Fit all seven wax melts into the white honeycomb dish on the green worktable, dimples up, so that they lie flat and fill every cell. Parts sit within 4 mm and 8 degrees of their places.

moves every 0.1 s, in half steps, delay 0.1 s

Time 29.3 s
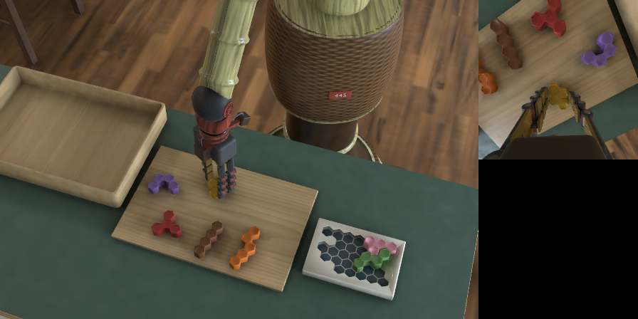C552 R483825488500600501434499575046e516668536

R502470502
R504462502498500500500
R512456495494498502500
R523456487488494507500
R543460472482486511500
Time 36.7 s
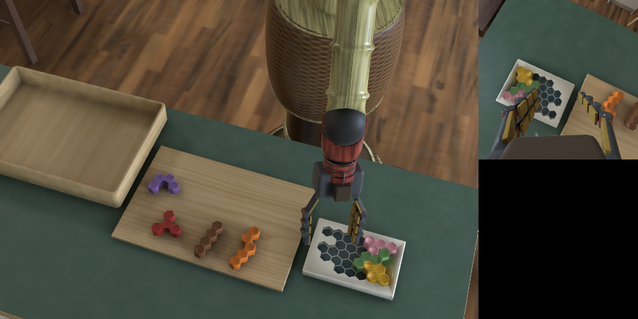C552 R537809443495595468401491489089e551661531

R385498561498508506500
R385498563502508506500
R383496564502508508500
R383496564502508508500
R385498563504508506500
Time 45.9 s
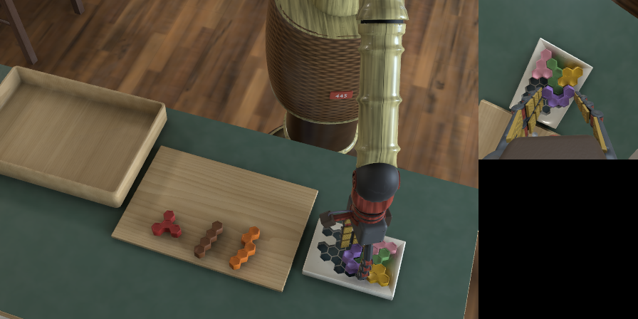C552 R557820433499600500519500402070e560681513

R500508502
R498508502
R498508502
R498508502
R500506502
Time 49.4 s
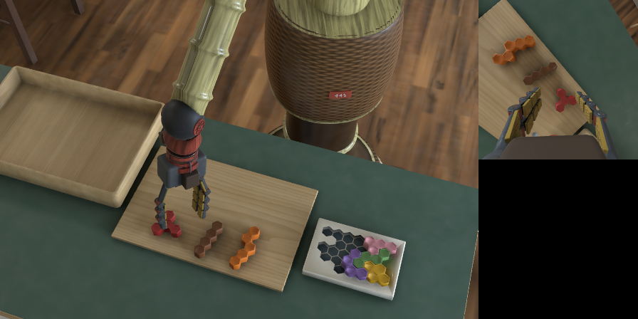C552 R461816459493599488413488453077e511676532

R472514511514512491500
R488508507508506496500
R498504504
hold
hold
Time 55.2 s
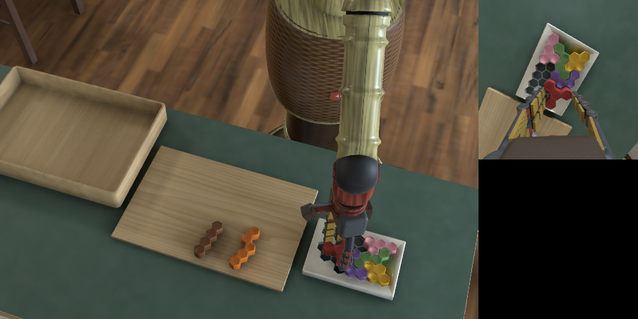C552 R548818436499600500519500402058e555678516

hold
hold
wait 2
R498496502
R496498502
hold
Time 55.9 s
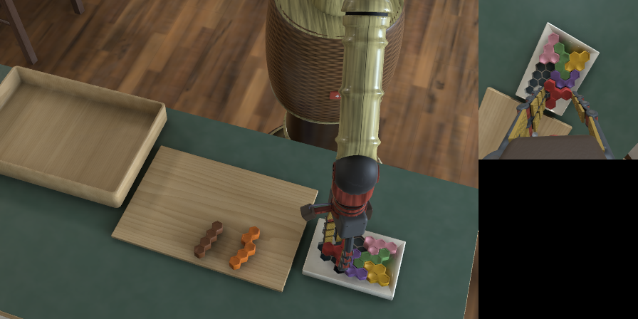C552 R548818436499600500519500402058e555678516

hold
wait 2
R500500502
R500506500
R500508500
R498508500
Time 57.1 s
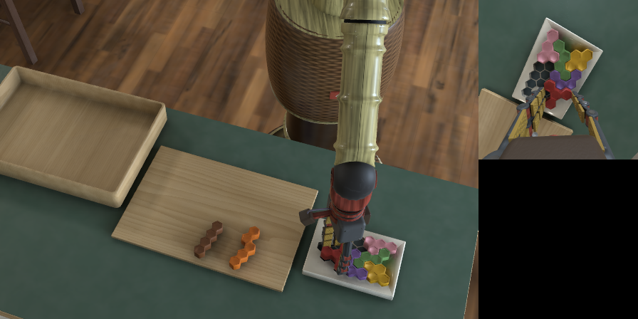C552 R548822436499600500519500402058e555681514

R500508504
R500506502
R498504502
hold
hold
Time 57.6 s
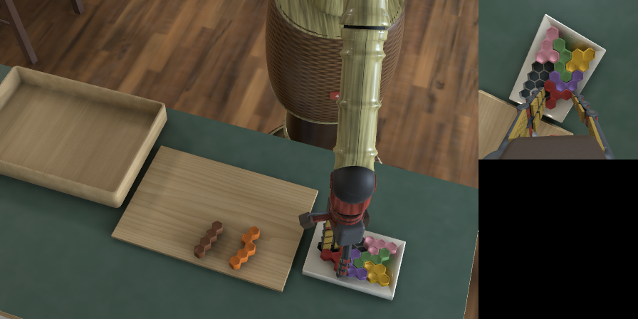C552 R548825436499600500519500402058e555682513

R500498502500500500510
R500498502500500500507
hold
hold
hold
hold
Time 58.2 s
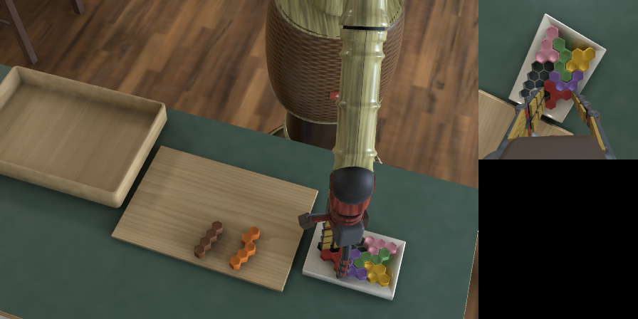C552 R547825436499600500519500402065e555683513

hold
R500490502
R500484502
R498472502
R496462504496504500477
R484454505488514501500
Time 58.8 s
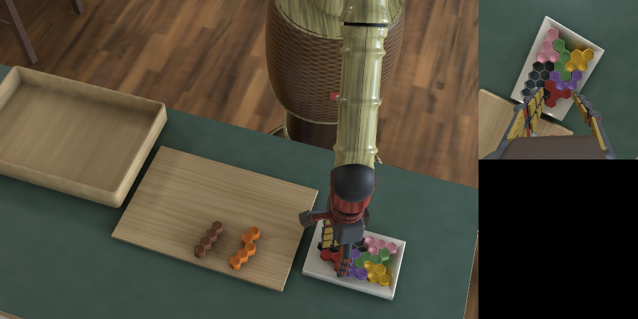C552 R547822436499600500519500402065e555681514

R470450507482526501500
R455452512476542499500
R439460515470558495500
R425470516470570491500
R417482518471576489500
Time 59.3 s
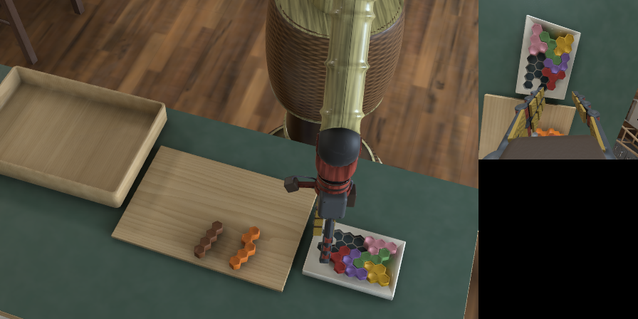C552 R536810438497598478480478405055e549666528

R413492520477578487500
R413496520483578483500
R415498520489580480500
R415498522493580478500
R415502522495578478500
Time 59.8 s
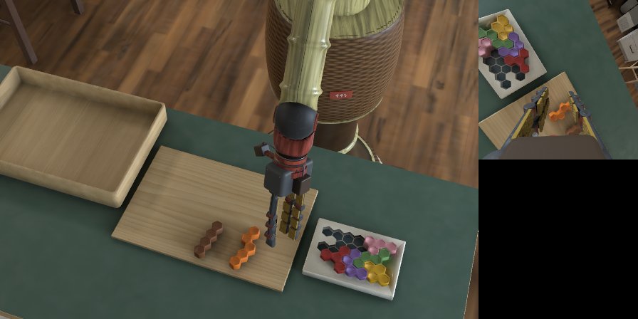C552 R512809443490594467418473449042e539664533

R413508522499578478500
R415514522507580478500
R417520522513580475500
R425522522519574477500
R433524521521566479500
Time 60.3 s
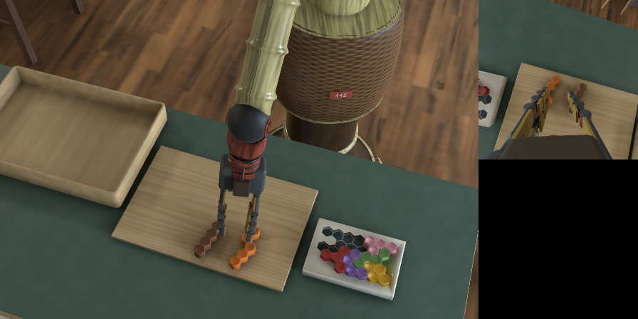C552 R489814449491598480402495519042e526672529

R449522516521552483500
R467518514519538487500
R482514509516522493500
R494510504508508498500
R500504502502502500500
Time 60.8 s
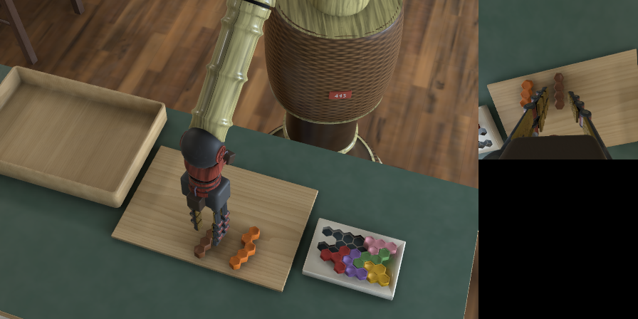C552 R478820452500600500416500554042e518683524

hold
hold
R502496502
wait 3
R504496502
R506496502
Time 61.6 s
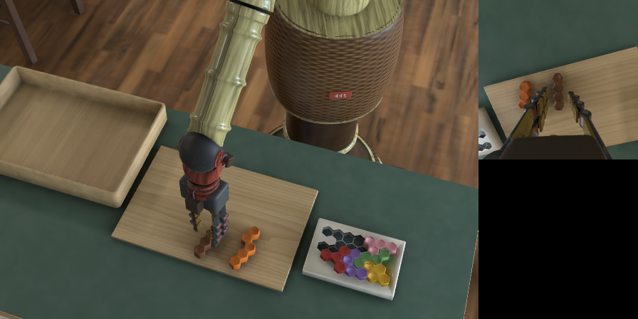C552 R478820452499600500416500554042e518683524

hold
hold
R500496502
R498504502
R498512500500498498500
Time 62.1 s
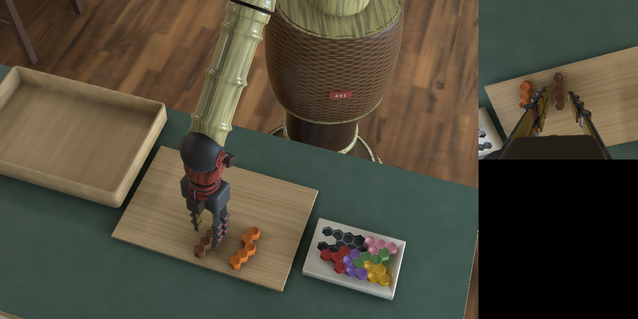C552 R478820452499600500416500554042e518683524

R500518500
R500516500500500500494
R502510502
R502504502
hold
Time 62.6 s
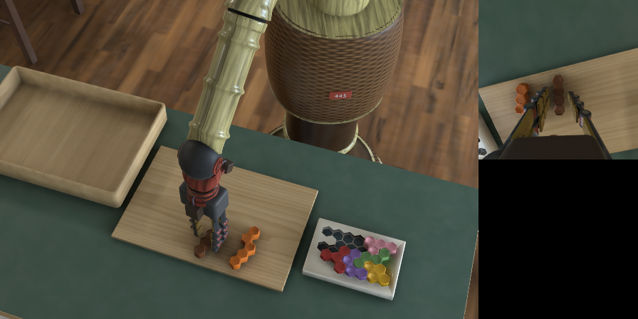C552 R478825451500600500415500553038e517686522

hold
R502498502500500500480
hold
hold
hold
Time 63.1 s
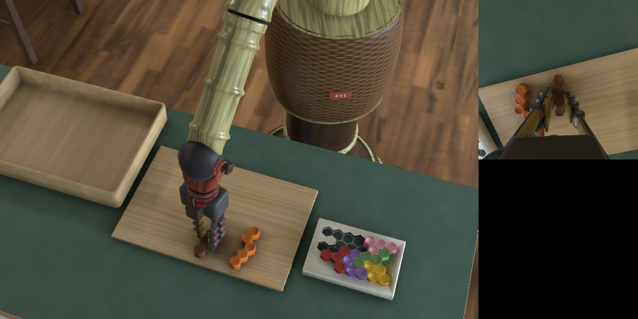C552 R478826451500600500415500553025e516687522

hold
hold
hold
R500496502500500500490
hold
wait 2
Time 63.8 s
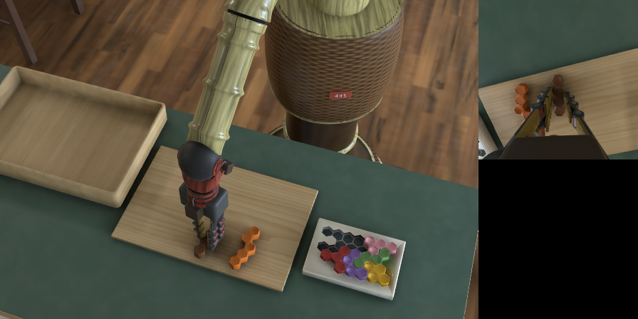C552 R478826451500600500415500553024e516687522

hold
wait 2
R502488504
R502480504
R502468502
R504460502498498502500
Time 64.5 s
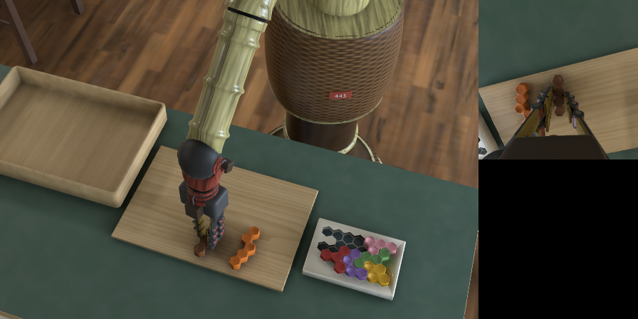C552 R478824452500600500415500553024e517685523

R514454501492492504500
R528456503486484509500
R550460502483468513500
R570466503479452517500
R592478502477440521500
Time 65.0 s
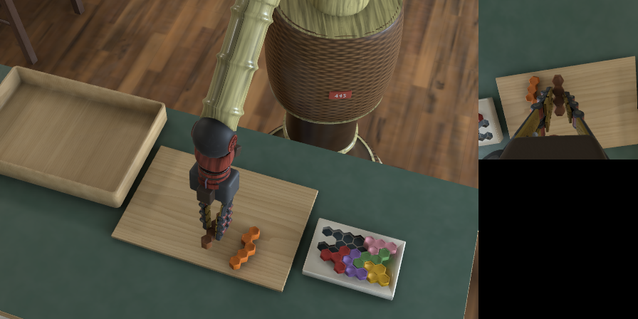C552 R484814451495599490409499541024e523674528

R606488501479430521500
R614494503485426523500
R616498503493424520500
R620502504503422518500
R620506504513422515500
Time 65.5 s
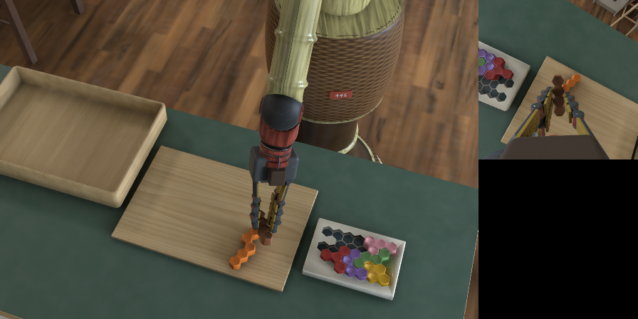C552 R515812451489594468406480472024e543662535

R620510502521424511500
R616512505528424509500
R604512505530430505500
R590512506530440501500
R566512505528456499500
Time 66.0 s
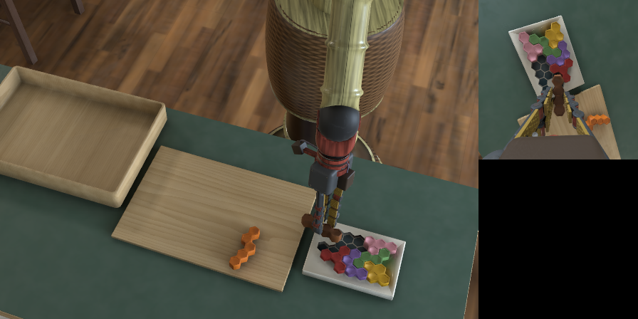C552 R546815452497599486449486415024e556666528

R542510504524472499500
R520508503516486497500
R508502502506494498500
hold
R498498504500500500500
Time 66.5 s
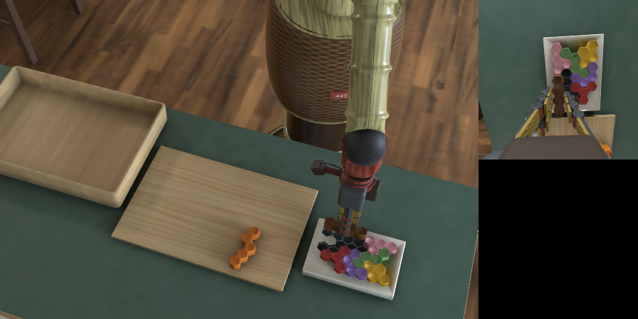C552 R554818452499600500466500406024e558670524

hold
hold
hold
hold
R498496502
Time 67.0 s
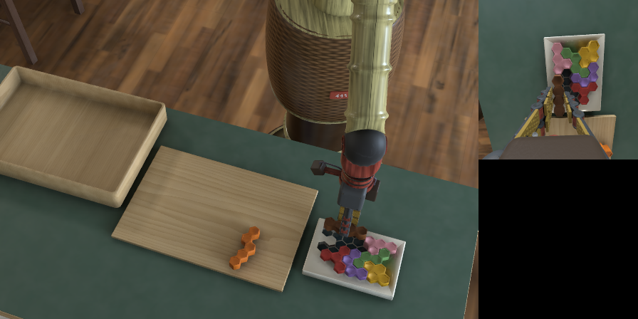C552 R554818453499600500466500406024e558670523

R496496502
hold
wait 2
R500500500
R500504500
R500506500
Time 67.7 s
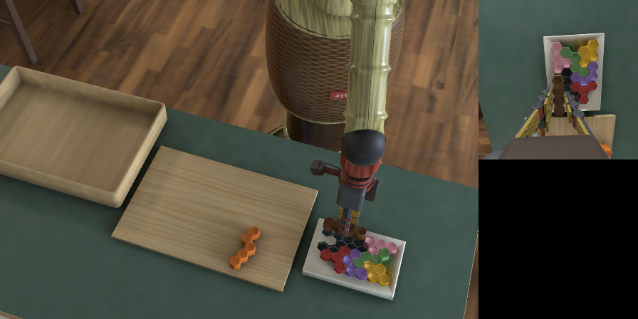C552 R554818452499600500466500406024e558670523

R498506500
R498506500
R498508502
R500508502
R500508502
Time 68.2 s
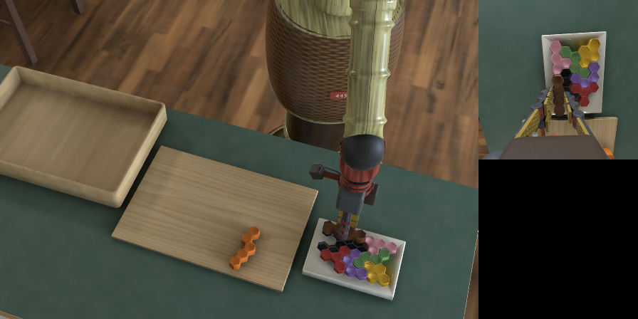C552 R554822452499600500466500406024e558673522

R500508502
R498508502
R498508502
R498506502
R500502502
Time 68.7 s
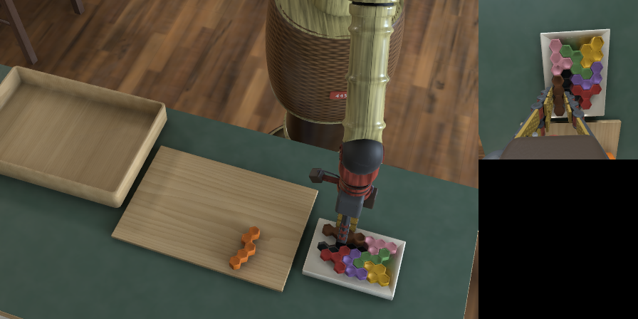C552 R554824452499600501466500406024e558674520

R500496502
hold
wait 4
R498496502500500500510
R498496502500500500507
hold
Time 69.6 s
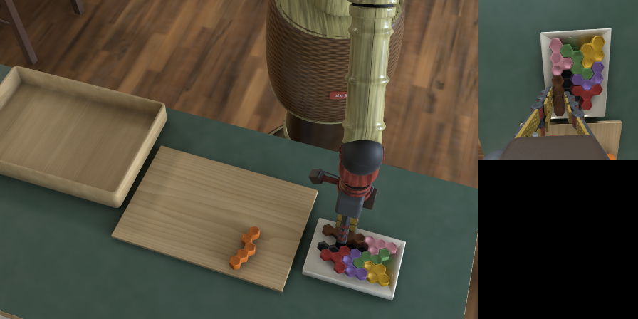C552 R554825452499600501466500406024e558674520

R500498502
hold
hold
hold
R498490502
R498482502
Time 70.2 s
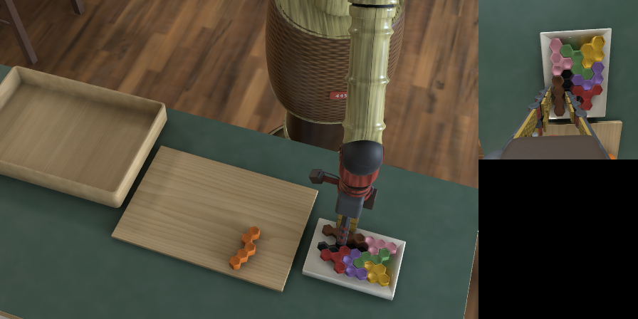C552 R554825452499600501466500406031e558674520

R496472500498502500500
R494464500496504500522
R478456501488516499500
R460452498482532499500
R436458497478550497500
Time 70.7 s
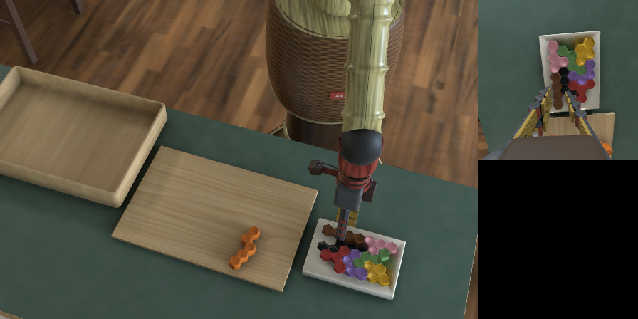C552 R552818452499600496461496408031e557669525

R416464494476564495500
R400478495482576493500
R390490493488582491500
R388504493495584488500
R392512495503584486500
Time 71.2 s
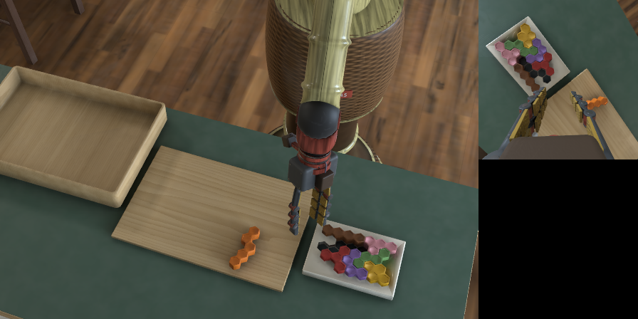C552 R525811450496598479410487457053e543664532

R402520497513578487500
R414526498519568487500
R436526499520552491500
R458524502518536493500
R478516503512520497500
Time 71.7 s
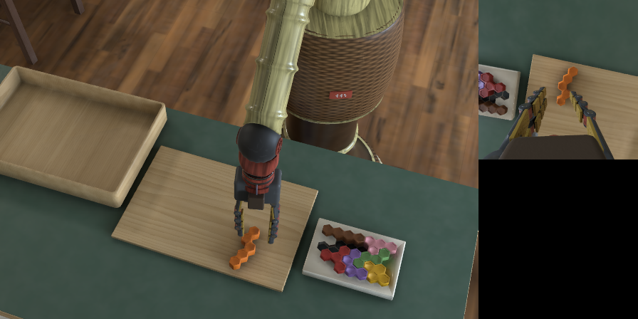C552 R502818449499600496402500518053e530677523

R494510504506508500500
R500502502502502500500
hold
hold
hold
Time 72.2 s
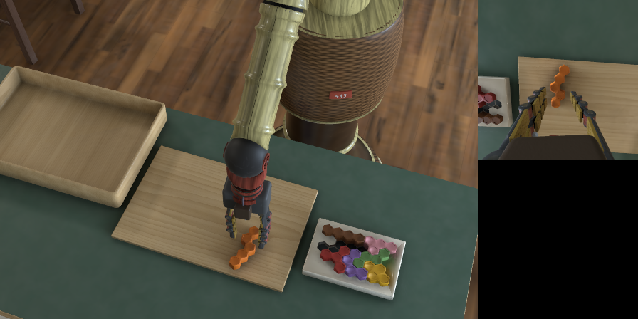C552 R500820449500600500403500524053e529680522

hold
hold
R504496502
R506496502
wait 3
R500502502
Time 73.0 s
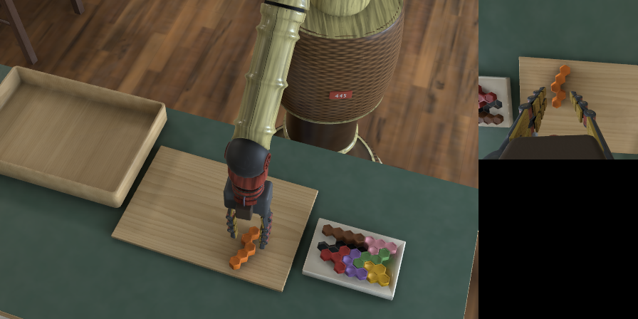C552 R500820449500600500403500524053e529680522

R500510502500498502500
R500514502
R502512502498500500494
R502508504498500500500
R502504504
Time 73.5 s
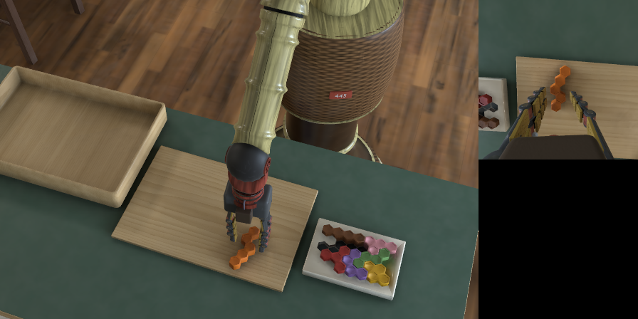C552 R500824449500600500403500523053e529682521

R502500502
hold
hold
hold
hold
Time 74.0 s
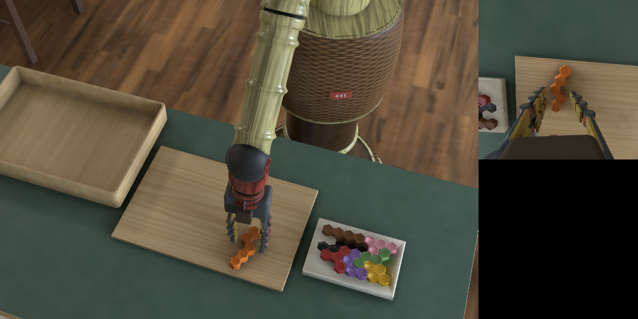C552 R500825449500600500403500523050e529682520

R502496502500500500479
hold
hold
hold
hold
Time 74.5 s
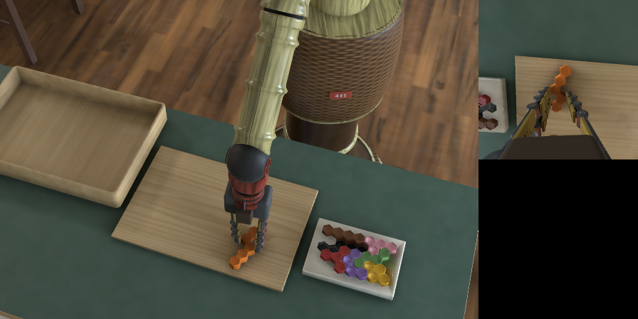C552 R500825449500600500403500523035e529682520

hold
hold
R500490502
R502480502
R502468502
R504462504500498500500
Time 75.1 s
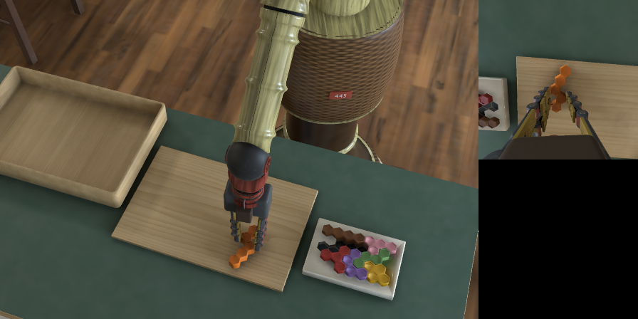C552 R500822449500600500403500523034e529680521

R508456502496492502500
R518454499492482504500
R532458499490464504500
R546466498488446507500
R560478497488432511500
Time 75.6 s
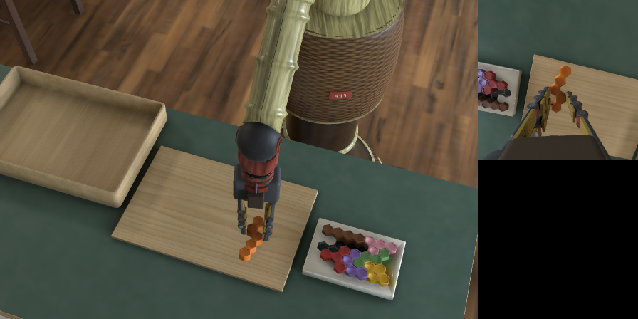C552 R506811448497600492400497497034e535670527

R570488497489422513500
R574494497491416512500
R576498496495412512500
R576500494501412512500
R578506496506412510500
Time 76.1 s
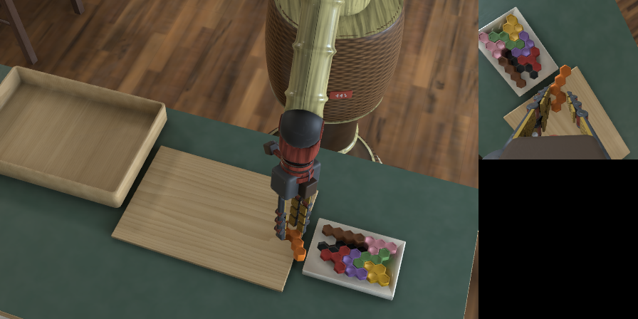C552 R524810446496598483427485433034e543666530

R576510498510412508500
R574512499514414507500
R566512497516422505500
R558510499516434501500
R542510500514450499500
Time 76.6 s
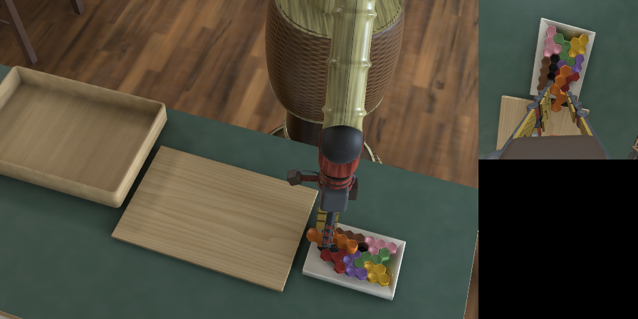C552 R544814445499600494497494400034e553669525

R526508501512466497500
R514506503508482498500
R504504504
R500500502
hold
